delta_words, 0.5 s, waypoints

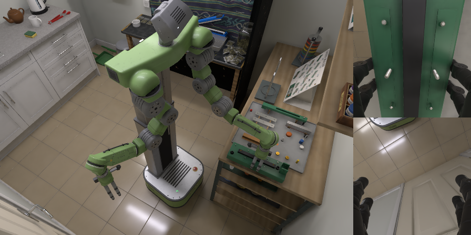R -401 1198 487, 0 100 0, 55 0 -84, 126, tips 18 -74 147, 18 74 147, -18 74 147, -18 -74 147. L 451 1296 668, 0 100 0, 50 0 87, 103, tips 18 59 148, 18 -59 147, -18 -59 147, -18 59 147. Base. Camera 1341, -3 79 62, 100 4 0

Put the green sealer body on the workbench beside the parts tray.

R left 1r500500500 L left 2 down 1 away 1 tipaway 0t500501500i500499500m500499500r500501500 B500500500
